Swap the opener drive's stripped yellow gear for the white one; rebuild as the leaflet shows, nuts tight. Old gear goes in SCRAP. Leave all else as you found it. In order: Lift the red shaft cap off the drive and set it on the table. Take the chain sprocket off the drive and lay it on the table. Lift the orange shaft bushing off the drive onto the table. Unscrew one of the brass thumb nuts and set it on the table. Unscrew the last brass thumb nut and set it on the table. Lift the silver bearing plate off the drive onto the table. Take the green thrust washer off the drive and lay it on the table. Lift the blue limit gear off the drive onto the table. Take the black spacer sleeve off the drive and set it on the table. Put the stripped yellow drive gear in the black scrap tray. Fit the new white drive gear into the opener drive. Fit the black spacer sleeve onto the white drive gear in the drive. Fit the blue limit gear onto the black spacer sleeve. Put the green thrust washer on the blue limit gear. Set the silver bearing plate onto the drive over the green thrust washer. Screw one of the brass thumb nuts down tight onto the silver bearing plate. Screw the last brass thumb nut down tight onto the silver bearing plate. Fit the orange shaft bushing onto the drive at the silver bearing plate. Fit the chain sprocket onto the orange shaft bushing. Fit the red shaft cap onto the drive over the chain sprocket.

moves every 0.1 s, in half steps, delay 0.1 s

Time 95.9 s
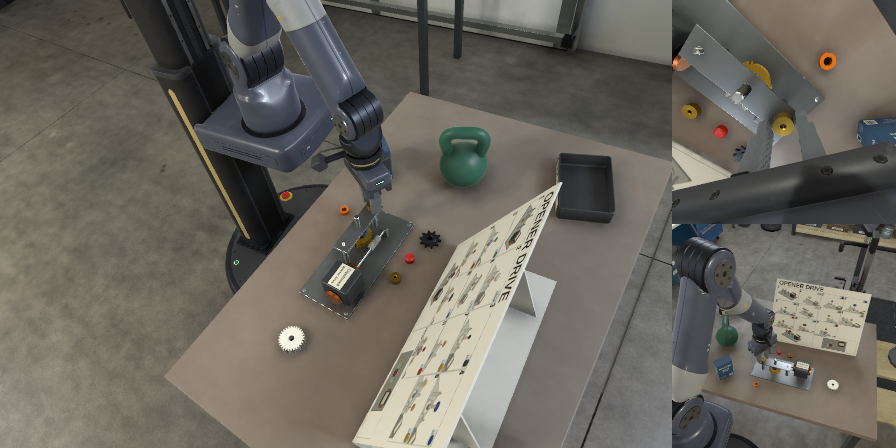C550 R485681415500600500470500595028e457552453

R498500500500612500500
R500500500500610500500
R500498500500610500500
R500498500500614498500
R498500500500612498500
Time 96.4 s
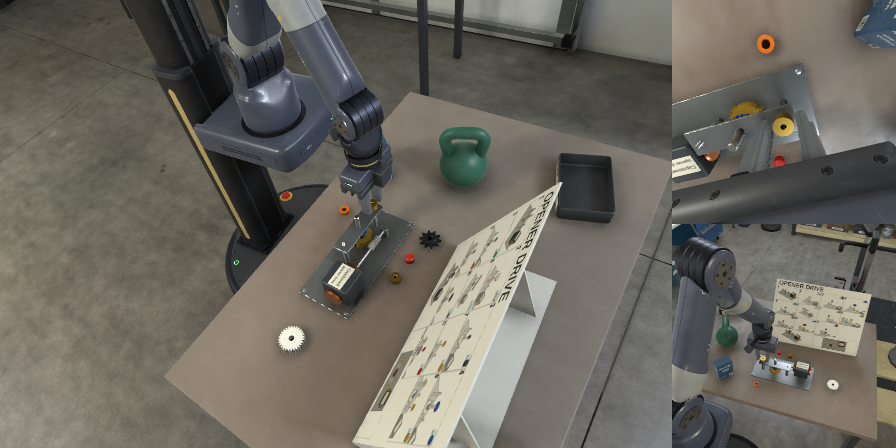C550 R485680415500600500567500574028e457552452

R498500502500612500500
R500500500500612500500
R500498500500612500500
R498498500500612498500
R498500500500610498500
